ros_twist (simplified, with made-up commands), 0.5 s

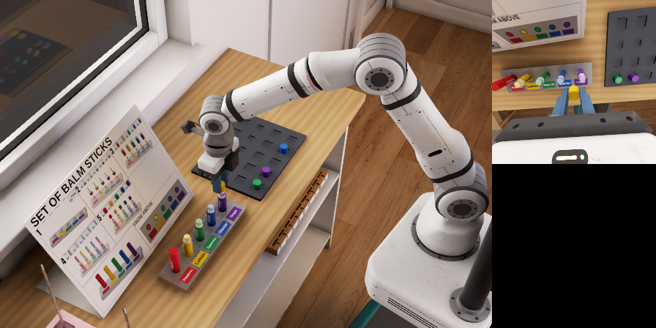R 536 283 940, -1 0 -100, 16 -99 0, 21. Camera -201 1101 2148, 44 -54 -72, -78 -63 0

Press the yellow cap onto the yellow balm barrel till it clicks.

twist: {linear: {x: -0.021, y: 0.224, z: 0.018}, angular: {x: 0.00, y: 0.00, z: 0.00}}
gripper: {position: 0.000}
